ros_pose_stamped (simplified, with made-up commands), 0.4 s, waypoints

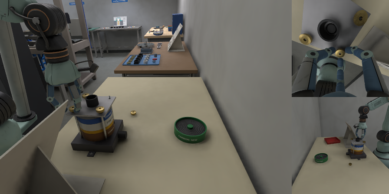R 242 13 170, -1 0 -100, -18 -98 0, 30, tips 0 -23 146, 20 11 147, -20 12 147. Base. Camera 500 -430 431, -4 88 -47, 100 2 -5
pose: {position: {x: 0.2419, y: 0.0131, z: 0.1698}, orientation: {x: -0.996, y: 0.088, z: 0.004, w: 0.002}}
gripper: {position: 0.0304}
thumb: {thumb_x: 0.0000, thumb_y: -0.0231, thumb_z: 0.1464}
index: {index_x: 0.0202, index_y: 0.0113, index_z: 0.1467}
middle: {middle_x: -0.0201, middle_y: 0.0119, middle_z: 0.1465}
base: {forward: 0.0000, left: 0.0000, turn_left: 0.000}

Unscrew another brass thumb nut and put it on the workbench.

pose: {position: {x: 0.2418, y: 0.0133, z: 0.1676}, orientation: {x: -0.958, y: 0.286, z: 0.002, w: 0.001}}
gripper: {position: 0.0084}
thumb: {thumb_x: 0.0000, thumb_y: -0.0191, thumb_z: 0.1464}
index: {index_x: 0.0144, index_y: 0.0081, index_z: 0.1459}
middle: {middle_x: -0.0152, middle_y: 0.0088, middle_z: 0.1456}
base: {forward: 0.0000, left: 0.0002, turn_left: 0.000}
